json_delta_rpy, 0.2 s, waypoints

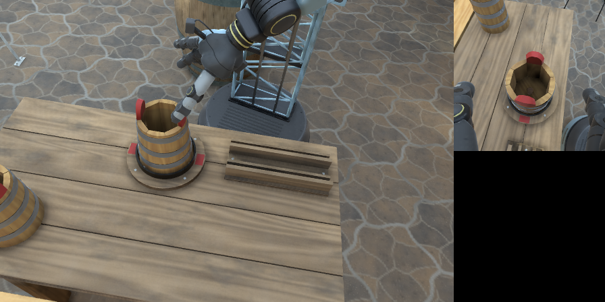R 683 -50 1061, 30 -59 -75, -91 -41 -4, 152, tips 0 -93 176, 30 124 157, 0 91 178, -30 122 159. Base. Camera 1201 246 1630, -56 -18 -81, -39 92 7

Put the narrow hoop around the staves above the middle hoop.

{"done": true}
